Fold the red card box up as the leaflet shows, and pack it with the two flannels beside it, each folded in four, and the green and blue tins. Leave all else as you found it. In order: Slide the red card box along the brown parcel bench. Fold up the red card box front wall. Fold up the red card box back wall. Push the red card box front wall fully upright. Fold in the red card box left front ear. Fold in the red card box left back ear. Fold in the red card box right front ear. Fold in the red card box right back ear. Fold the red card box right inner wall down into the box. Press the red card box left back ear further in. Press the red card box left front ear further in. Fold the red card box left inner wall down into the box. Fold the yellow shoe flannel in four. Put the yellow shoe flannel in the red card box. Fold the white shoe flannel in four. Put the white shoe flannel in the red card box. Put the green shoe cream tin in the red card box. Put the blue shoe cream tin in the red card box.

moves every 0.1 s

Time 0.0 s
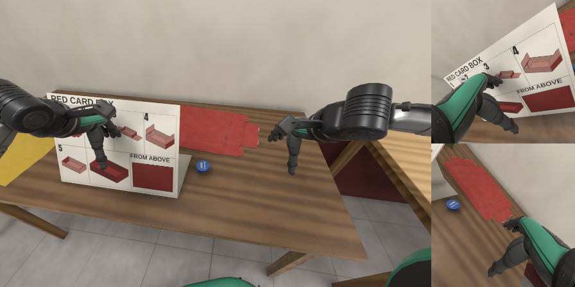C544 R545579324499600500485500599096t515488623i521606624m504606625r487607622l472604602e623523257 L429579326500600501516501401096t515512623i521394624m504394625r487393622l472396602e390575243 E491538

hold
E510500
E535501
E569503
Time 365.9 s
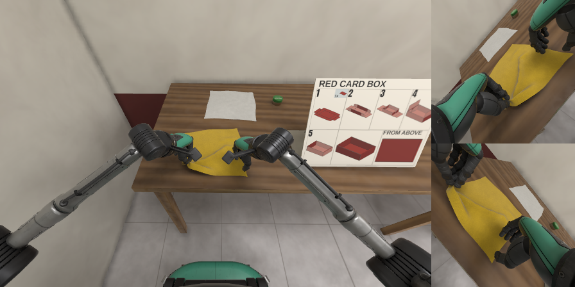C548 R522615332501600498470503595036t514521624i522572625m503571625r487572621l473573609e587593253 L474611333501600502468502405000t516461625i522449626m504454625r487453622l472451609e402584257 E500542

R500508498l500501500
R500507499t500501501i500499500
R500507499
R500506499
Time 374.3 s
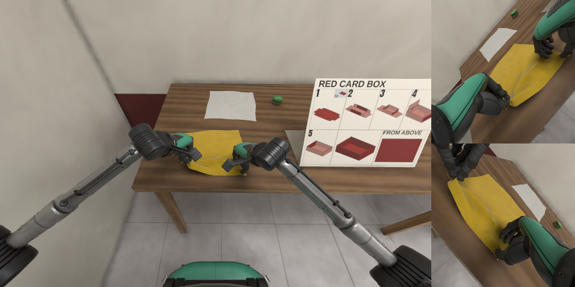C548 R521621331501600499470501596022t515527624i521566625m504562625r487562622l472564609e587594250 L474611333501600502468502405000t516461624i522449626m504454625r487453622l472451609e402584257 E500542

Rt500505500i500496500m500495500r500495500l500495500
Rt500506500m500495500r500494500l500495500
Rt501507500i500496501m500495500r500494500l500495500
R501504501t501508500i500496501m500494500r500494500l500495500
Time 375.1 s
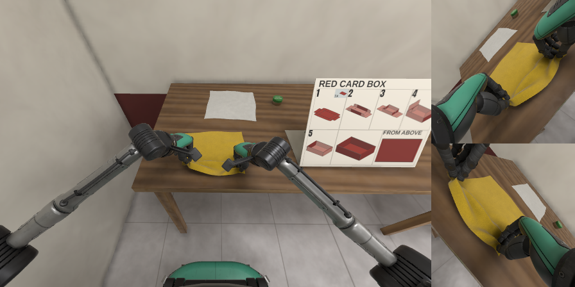C548 R521621331501600499470502596000t515537625i521555625m504550626r487547622l472550609e587594250 L474611333501600502468502405000t516461624i522449626m504454625r487453622l472451609e402584257 E500542

R500504500t500502499i500495500m500499499
Ri500494499m500500499
Rt500506498m500498499
Rt501520493i499491496m501493497
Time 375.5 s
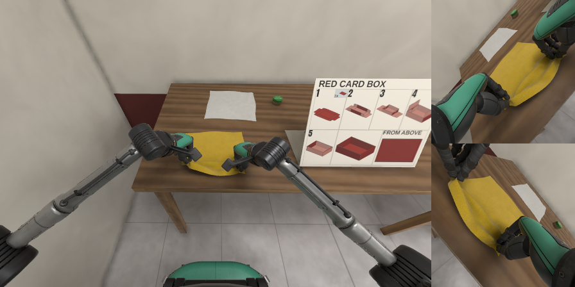C548 R521621331501600499470501596000t515537625i521552626m504550626r487546622l473549609e587594251 L474611333501600502468502405000t515461624i522449626m504454625r487453622l472451609e402584257 E500542

Rt503534485i498485492m501490495
Rt505543477i498479489m501487493
R501503500
Rm501487493
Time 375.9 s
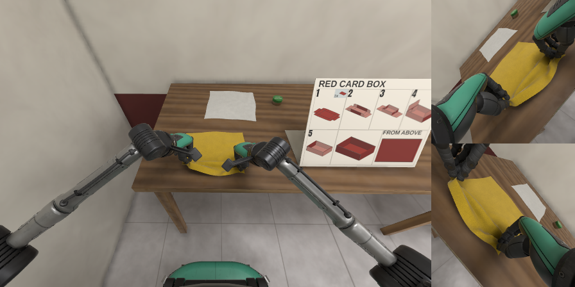C548 R521621331501600499470501596000t517540625i520553626m506550626r487546622l473549609e587594251 L474611333501600502468502405000t515461624i522449626m504454625r487453622l472451609e402584257 E500542

R500504500
hold
hold
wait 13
R500500500 L499500503
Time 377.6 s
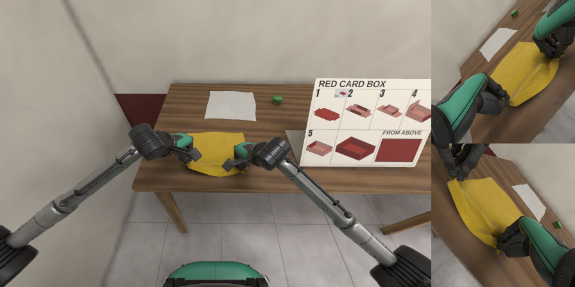C548 R521621332501600499470501595000t517541625i521553626m504547625r487546622l473549609e587594250 L474611333501600502468502405000t515460624i522449626m504454625r487453622l472451609e402584257 E500542

R500495500 L499499505
R500491500500500501500i498477489 L499498507
R501488501 L499496507
R501487501 L499495506
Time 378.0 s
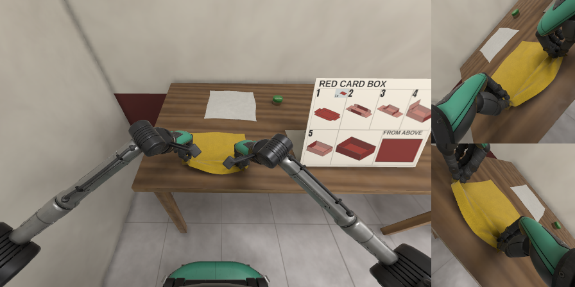C548 R522618331500600499470501595000t517543624i521554626m504546625r487546622l473549609e587593251 L474610335501600501468502405000t515460624i522449626m504454625r487453622l472451609e402584259 E500542

R501486503 L499494507
R501485507 L499494509
R501486510 L499494509
R501487511 L500494508
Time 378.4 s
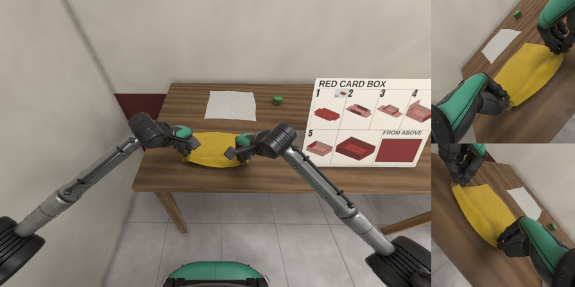C548 R522612334500600499470501595000t517543624i522554626m504546625r487546622l473549609e587592255 L473608339501600501468502405000t515460624i522449626m504454625r487453622l472451609e403583261 E500542

R502488512 L500494508
R502489513 L500494509
R501490513 L499495509
R501492514 L499497509
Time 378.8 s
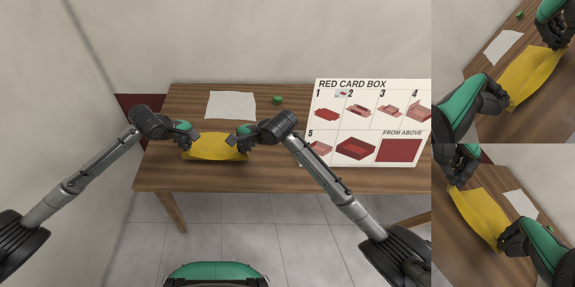C548 R522607339500600499470501595000t517543624i522554626m504546625r487546622l473549609e585591260 L473606342501600502468502405000t515460624i522449626m504454625r487453622l472451609e405583264 E500542

R501494513 L500498508
R501496513501500500500 L500498508
R501497512 L500498508
R500498511 L500499507
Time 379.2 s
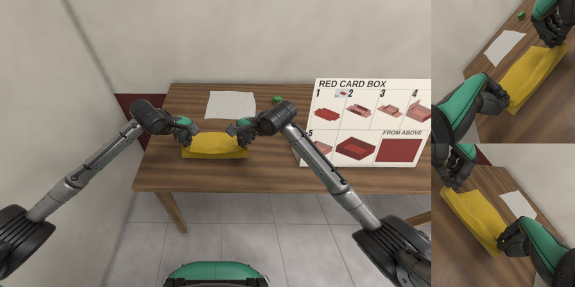C548 R523605345500600499470501595000t517543624i522554626m504546625r487546622l473549609e583589264 L473605346501600501468502405000t515460624i522449626m504454625r487453622l472451609e406582266 E500542

R500499510 L500499506
R500499506
L500500501
hold
hold
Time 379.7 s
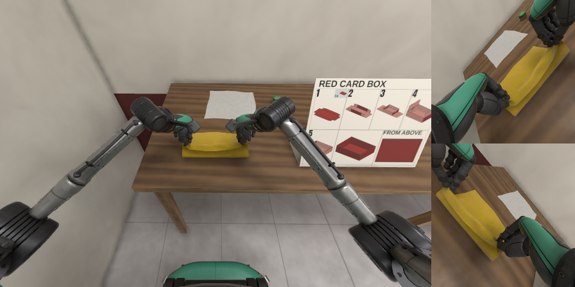C548 R523605348500600499470501595000t517543624i522554626m504546625r487546622l473549609e582589265 L473605348501600501468502405000t515460624i522449626m504454625r487453622l472451609e407582267 E500542

hold
R501501503 L500500504
R501501507 L500501508
R500502510 L500502510
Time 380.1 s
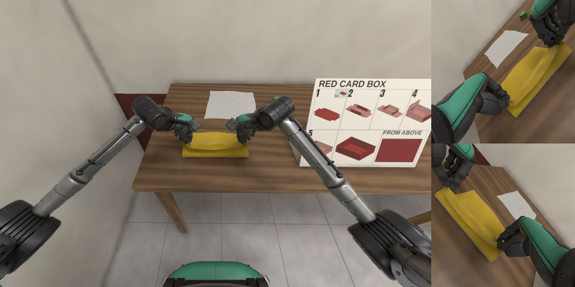C548 R523605350500600499470501595000t517543624i522554626m504546625r487546622l473549609e582588266 L473605350501600501468502405000t515460624i522449626m504454625r487453622l472451609e408582268 E500542

R500503510 L500503510
R500504510 L500504511
R500505511 L500504511
R500506512 L500505512
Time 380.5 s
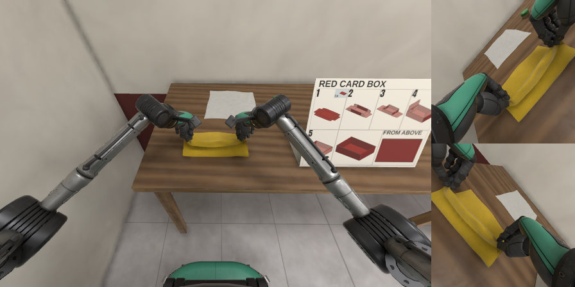C548 R523607355500600499470501595000t517543624i522554626m504546625r487546622l473549609e580588268 L473607355501600501468502405000t515460624i522449626m504454625r487453622l472451609e410582270 E500542

R501507512 L500507512
R500508511 L500509511
R500509510 L500509511
R500509509 L500509510
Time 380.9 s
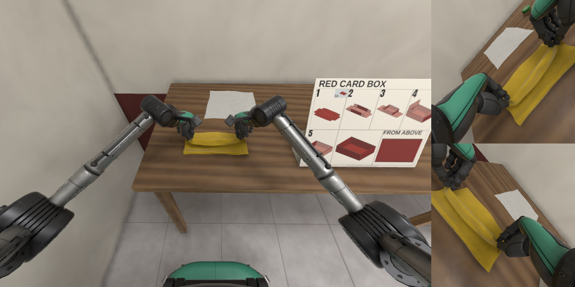C548 R523611359500600499470501595000t517543624i522554626m504546625r487546622l473549609e578587270 L473611360501600501468501405000t515460624i522449626m504454625r487453622l472451609e412582272 E500542

R501509509 L500509509
R501508508 L500509508
R500508507 L500509507
R500508505 L500508506
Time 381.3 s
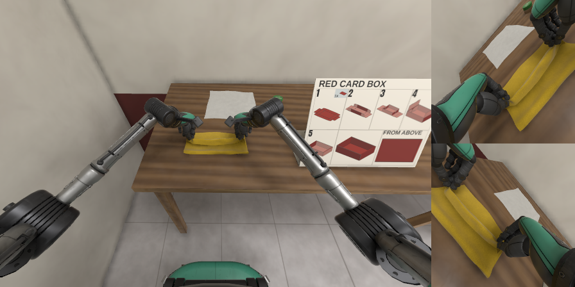C548 R523615363500600499470501595000t517543624i522554626m504546625r487546622l473549609e577587271 L473615363501600501468501405000t515460624i522448626m504454625r487453622l472451609e414582273 E500542

R500507504 L500506505
L500503503
R500501501
hold
hold
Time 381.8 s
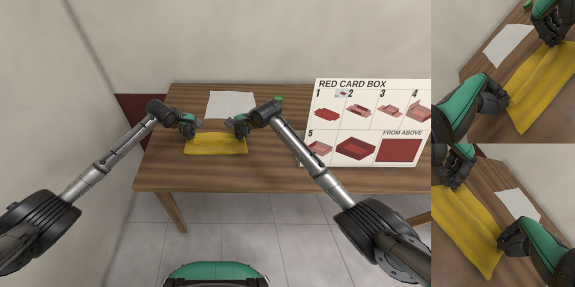C548 R523616364500600499470501595000t517543624i522554626m504546625r487546622l473549609e576587271 L473616365501600502468502405000t515460624i522449626m504454625r487453622l472451609e415582274 E500542

R500500501 L500500501
R500500503 L500501503
R500500504 L501501504
R500501504 L500501505
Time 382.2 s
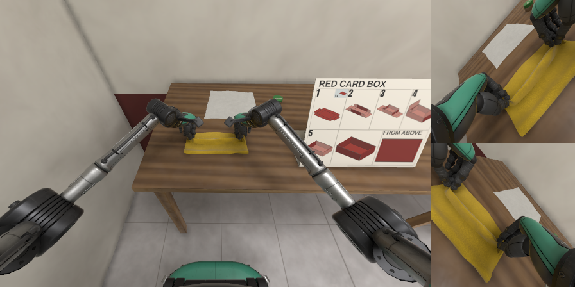C548 R523617365500600499470501595000t517543624i522553626m504546625r487546622l473549609e575587272 L473617366501600501468502405000t515460624i522449626m504454625r487453622l472451609e416582274 E500542

R500501504 L500500504
R500500503 L500500503
L500500502
R500500500
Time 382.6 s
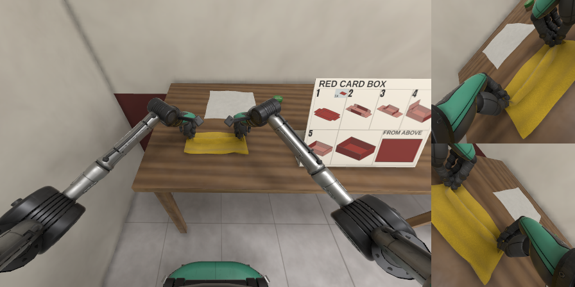C548 R523617366500600499470501595000t516544624i522553626m504546625r487546622l473549609e575586273 L473617367501600501468502405000t515460624i522449626m504454625r487453622l472451609e417581275 E500542

hold
R500500500
Rt504536479i497477489r500501500 Li496525488m501509495
Rt502523488i498487494m500500498r499508501l498507501 Lt503476488i497514494m500499498r499493501l498494501
Rt499495498i499510500m500515501r498524503l497517502 Lt501503498i499492500m500485501r499484501l498482502
Rt499476500i499519500m500525501r500530501l500528500 Lt501522500i500476500m500475501r500476501l500475500
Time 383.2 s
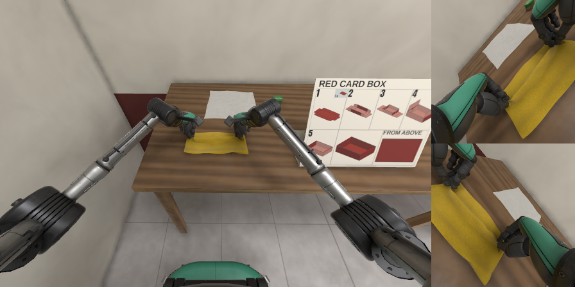C548 R523617366500600499470501595000t516544623i521556626m504551624r486557624l471556610e575586273 L473617367501600502468502405000t513460623i520447626m504450624r487446622l470444611e417581275 E500542

Rt499470501i500522499m501529501r501518499 Lt502525501i501475499m500473501r500476500l502477499
Rt499477501m501517500r502507498 Lr501486499l502487498
Rt499491500i500506499r501503498l501505499 Lt500507500i500493499r501494499l501494499
Rt500499500i500501500m500501500 Li500499500
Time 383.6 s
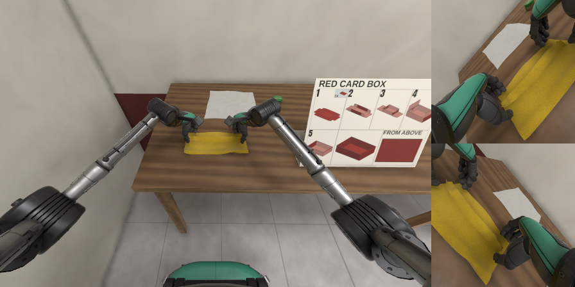C548 R523617366500600499470501595046t515516624i521577625m505577625r488576622l472578609e575586273 L473617367501600502468502405046t515484624i521423625m504423625r487423622l472421609e417581275 E500542

hold
hold
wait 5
R500500501 L500500501
R500500502 L500500502
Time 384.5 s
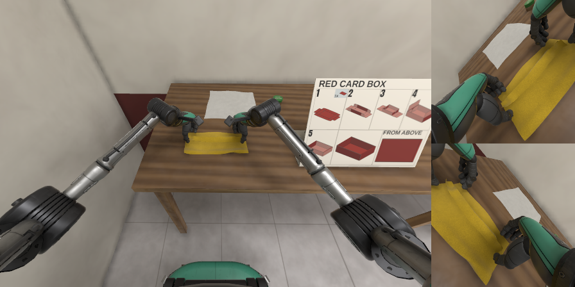C548 R523617367500600499470501595045t515517624i521577625m504577625r488577621l472580609e575586273 L473617368501600501468502405046t515484624i521423626m504423625r488423622l472421609e417581275 E500542

R500499503 L500499503
R500499504 L500499504
R500499504 L500499504
R500499504 L500499504
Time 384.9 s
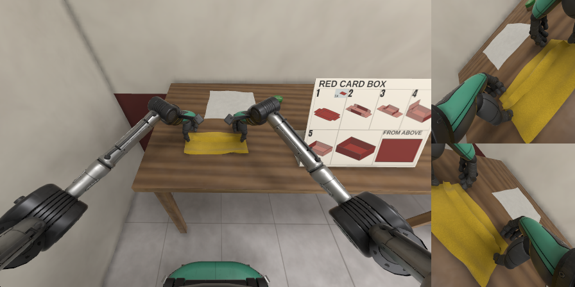C548 R523617368500600499470501595045t515517624i521577625m504577625r488577621l472580609e574586274 L473617369501600501468502405046t515484624i521423626m504423625r488423622l472421609e418581276 E500542

R500499504 L500499504500500501500
R500499504 L500499504
R500499504 L500499504
R500499504 L500499504
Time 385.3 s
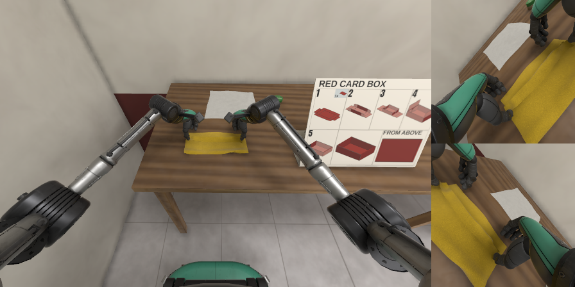C548 R523617370500600499470501595045t515517624i521577625m504577625r488577621l472580609e573585275 L473617371500600501468501405046t515484624i521423626m504423625r488423622l472421609e419580277 E500542

R500499503 L500499503
R500499502 L500499502
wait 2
R500500500
hold
R500499500t500503500i500497500m500497500r500497500l500497500 L500499500t500497500i500503500m500503500r500503500l500502500
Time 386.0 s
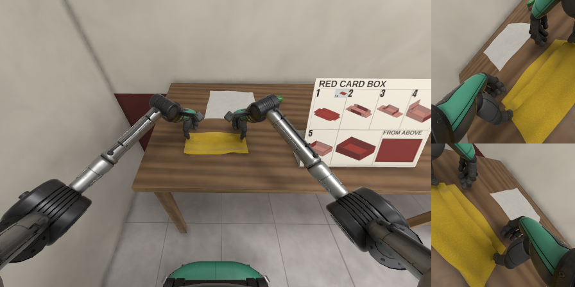C548 R523617371500600499470501595045t515517624i521577625m504577625r488577621l472580609e573584276 L473616372500600501468501405046t515484624i521423626m504423625r488423622l472421609e419580278 E500542

R500497498500501499500t500509500i500492500m500491500r500492500l500491500 L500497498500499500500t500491500i500509500m500508500r500509500l500508500
R500495496t500512500i500488500m500488500r500488500l500488500 L501495496500498500500t500488500i500512500m500512500r500512500l500511500
R499494494500502500500t500511500i500488500m500487500r500488500l500488500 L501494494500498500500t500489500i500512500m500512500r500512500l500512500
R499494493t500508500i500495500m500494500r500495500l500495500 L501494493500498500500t500491500i500506500m500505500r500506500l501505500
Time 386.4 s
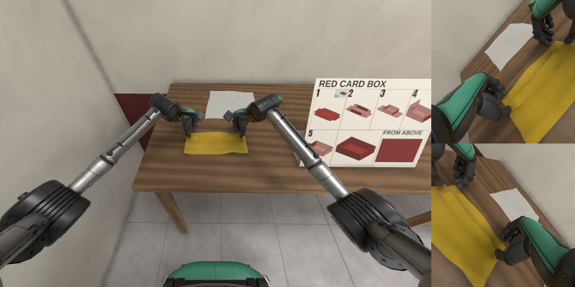C548 R523615370500600499472501596022t515528624i521565625m504565626r488566622l472567609e573585275 L474615371500600502470501405023t515472624i521435626m504434625r488435622l472432609e419580277 E500542

R499495492500503500500t500502500i500496500m500496500r500496500l500496500 L501496492499498500500t500497500i500504500m500505500r500504500l501505500
R499497491500503500500t500502500 L501497492499498500500t500497500
R499499490t500502499i500497499m500498499 L501499490500498500500t500495498i500505498m500503499
R499500489t501511497i500493498m500496498 L501501489t500499500i500501500m500501500
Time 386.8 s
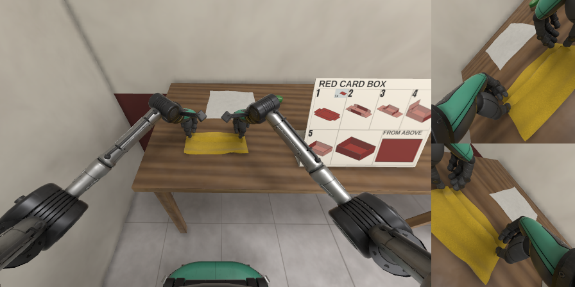C548 R522613366500600499475501597014t515532624i521561625m504561625r488562622l472563609e574586273 L474614367500600501473501404013t515467624i521440625m504439625r488439622l473437609e418581276 E500542

R498502488t500501500i500499500m500499500 L502502489
R498503489t500505499i500497500m500499500 L503503489
R498504492t499495502i500503501m500502501 L502504492
R499505495 L500504495
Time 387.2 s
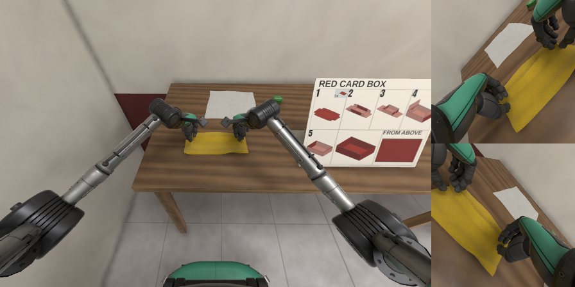C548 R522615362500600499475501597007t516537623i521558625m504559625r488562622l472563609e575588270 L475615363500600501473501404013t515468624i521440626m504439625r488439622l473437609e416583273 E500542

R500506498 L500506498e497499499
R500508499 L500508499
R500508499 L500508499
R500507499 L500508499
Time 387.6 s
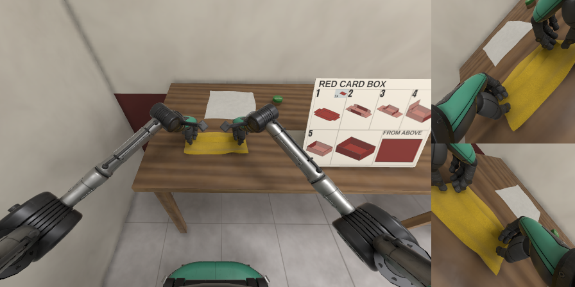C548 R522618361500600499475501597013t515533624i521560625m504561625r488562622l472563609e575589269 L475618362500600501473501404013t515468624i521440626m504439625r488439622l473437609e415583272 E500542

R500504500
L500501500
hold
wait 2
R500500499
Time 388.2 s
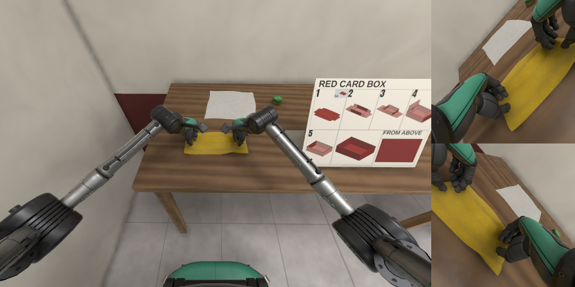C548 R522619361500600499475501597013t515533624i521560625m504561625r488562622l472563609e575589269 L475619362500600501473501404013t515468624i521440626m504439625r488439622l473437609e416583272 E500542

R500501499 L500501500
R501502500
L500502499
R500501500
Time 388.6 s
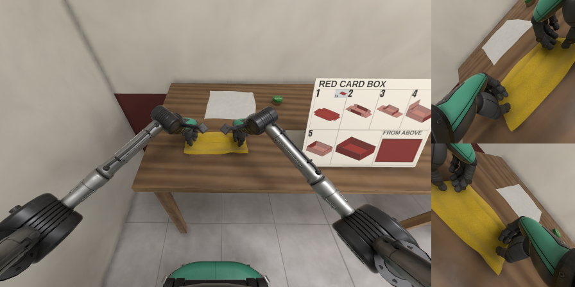C548 R522620361500600499475501597013t515533624i521560625m504561625r488562622l472563609e575589269 L475620362500600501473501404013t515468624i521440626m504439625r488439622l473437609e416584272 E500542

hold
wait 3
R500500500 L500500500
R500501500 L500501500
hold
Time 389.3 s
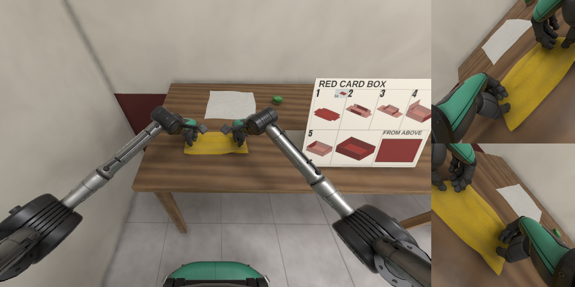C548 R522620361500600499475501597013t515533624i521560625m504561625r488562622l472563609e575589269 L475620362500600501473501404013t515468624i521440626m504439625r488439622l473437609e416584272 E500542

R500501499 L500501500
R500501499 L500501500
R500501500 L500502500
R500501500
R500501500 Li500499500m500499500
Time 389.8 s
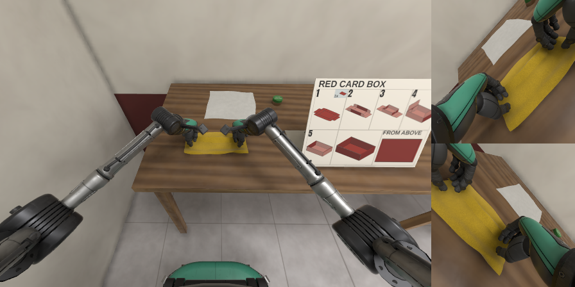C548 R522621361500600500475501597013t515533625i521560625m504561625r488562622l472563609e575589269 L475621362500600501473501404013t515468624i521440625m504440625r488439622l473437609e416584272 E500542

hold
Rm499500500
Ri500501500
Li499499500m501499500
R500501500501500500500m500501500 L500501499500500500500
R500502500502500501500 L500502499502500500500
R500502499503500501500 L500502499503500499500i500499500
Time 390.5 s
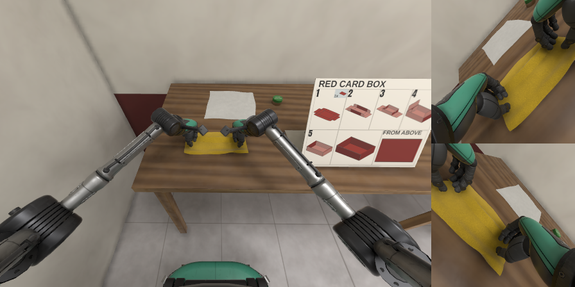C548 R522621361499600502475498597014t515532625i521561625m504561625r488562622l472563609e576590268 L475621362500600503473503404014t515467624i520439625m505439625r488439622l473437609e415584271 E500542

R500501499503500501500 L500502499503500499500m500499501
R500501500503500501500t501500500 L500502500502500499500m499500500
hold
R500502501 Li501501500
hold
R500502500
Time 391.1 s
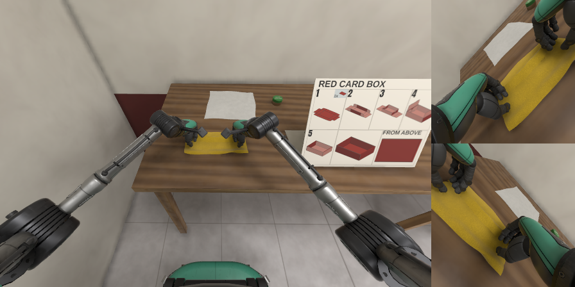C548 R522621361498600505475495597014t514533624i521561625m504561625r488562622l472563609e576591266 L475621362502600506473506404013t515467624i521439625m504439625r488439622l473437609e415585270 E500542

hold
Rt502500500
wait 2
R500502501499500500500t502493500i500506500m500506500r500506500l500506500 L500502501t501507500i500494500m500494500r500493500l500494500
R500502503498500499500t502486500i500511500m500511500r500510500l500510500 L500502503499500501500t501514500i500488500m500489500r500488500l500490500
R499502504498500499500t501478500i500516500m500515500r500511500l500513500 L501502504498500501500t501522500i500484500m500485500r500489500l500487500
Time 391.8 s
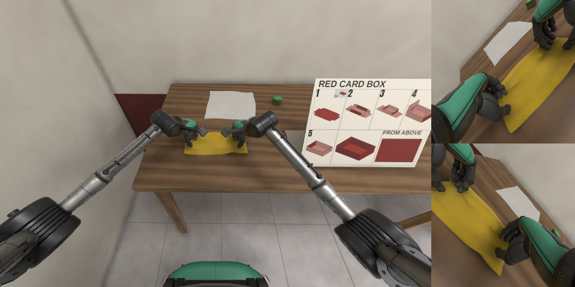C548 R522621361499600503475496597022t516529624i521567625m504567625r488567622l472569609e576590267 L475621362501600505473505404023t515471624i521434625m504433625r488433622l473431610e415584271 E500542

R499501504t501472499i500519500m500517500r500513500l500517500 L501501503t500528499i500483500m500483500r500487500l500483500
R500502503t501468498i500522500m501523500r500514501l500518499 L501502502499500500500t500531498i499479500m500481501r500486500l500482499
R500502502t500473497i500513500r500515500l501513499 L501502502t500527497m500487500r500486500l500487498
R500501503499500500500t498481497i500505500m500507500r500511500 L500502503t499518497i500493500r500489499
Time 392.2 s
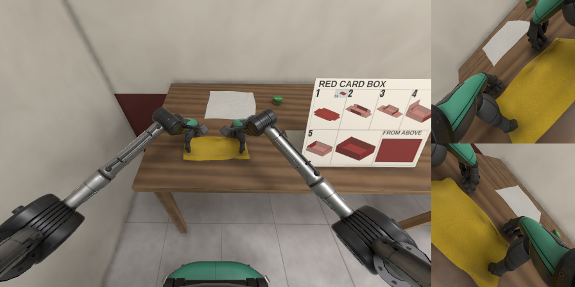C548 R521621362499600502475498597085t518492622i521591625m504593625r488587622l472592608e575590268 L475621364501600503473503404084t517508622i521409625m504411625r488413622l473409608e416584272 E500542

R499500504t497491498m500499500l500502499 L500501504t499508498l500498499
R499500503t498503501i500499500 L501500503500500500500t499500500i500501500
R499501503t499513503 L501500503t499488503r500499500l500499500
R499501503t499514503 L501501503t499486503
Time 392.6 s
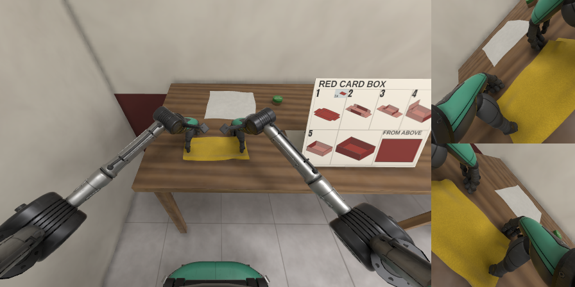C548 R521621364499600502475498597081t515495623i521590625m504590625r488590622l473589609e574589270 L476621365501600503474503404083t515507623i521410625m504410625r488409621l472407608e417584273 E500542

R499502503t500511502 L501501504499500500500t500487502
R500503504t500509501 L501502504t500489501
R500502504t500506501i500499500r500499500l500502500 L501502504t501491501
R499502504500500499500t500509501i500497500m500498500r500494500l500497500 L500503503t501492501
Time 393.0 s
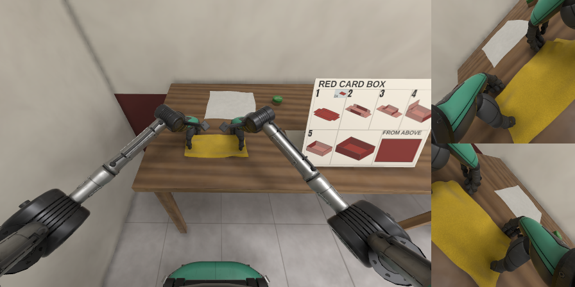C548 R521621365499600501475499597075t515500624i521590625m504590625r488590622l473590609e573589271 L476621366501600502473502404074t515498624i521410625m504410625r488409621l472407608e419583275 E500542

R499502504t501513501i500494500m500497500 L500503503
R499502504500500500500m500497500 L501502504
R499503503t501507500m500497500r500497500l500498500 L501502504
R499503503i500498500m500497500r500496500l500497500 L501502504
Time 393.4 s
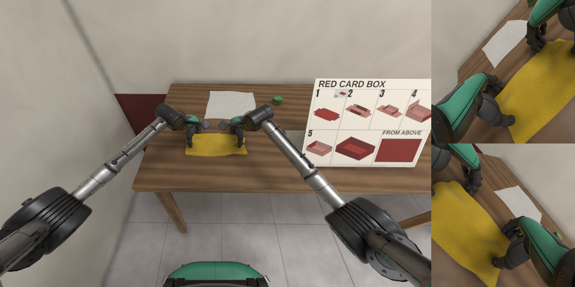C548 R520621367500600500475500597062t515508625i521584625m504586625r488584622l473585609e572588272 L476621368500600502474502404071t515495624i521410625m504410625r488409621l472407608e420583276 E500542

R500502504m500497500r500496500l500496500 L501502504
R500502504t500502500r500496500 L501502504
R499502504i500499500m500498500l500497500 L501502503t501497500
Rr500498500 L501502502500500500500t501498500
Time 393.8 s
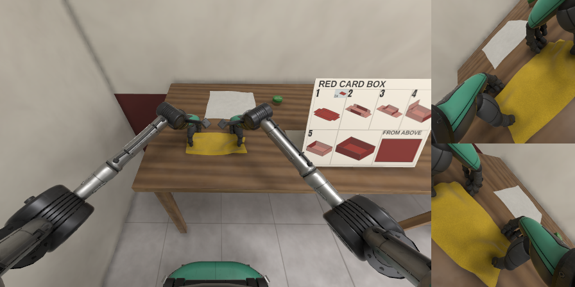C548 R520621368500600500475500597060t515508624i521583625m504584625r488579622l473581609e571587273 L477621369500600502474502404070t515494624i521410625m504410625r488409621l472407608e420582276 E500542

hold
R500502501 L500502501t501499500
Rr500499500
Lt501499500
R500500501t500502500 L500499501
R500490502500499500500 L500490503501501500500t501500500
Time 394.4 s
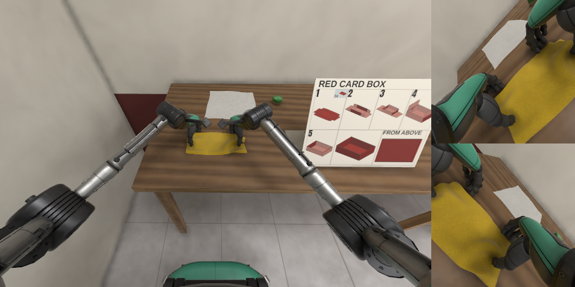C548 R520621368500600500475500597059t515509624i521583625m504583625r488578622l473580609e571587273 L477620369500600501473501404070t516495624i521410625m504410625r488409621l472407608e421582277 E500542

R501480503500497500500 L499480505501503500500t500500501
R502478501501493500500t500498500i500504500m500504500r500509500l500508500 L498478504500507500500t499502500
R502482497500489500500t500494500i500508500m500507500r500513500l500510500 L498482503499511500500
R503486493500486500500 L497486503500514500500
